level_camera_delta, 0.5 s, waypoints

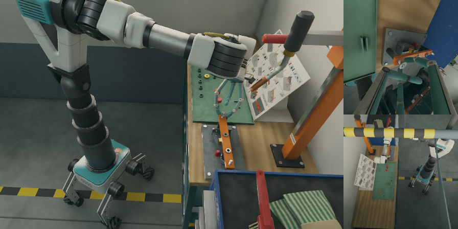R 234 693 670, -27 72 -63, -29 -69 -67, 49, tips 0 53 154, 18 8 199, -18 8 200. Base. Camera 1583, 1 72 69, 100 -2 0

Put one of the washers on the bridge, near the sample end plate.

R500512500500500500485t500500500i492499498m509499498 B500500500
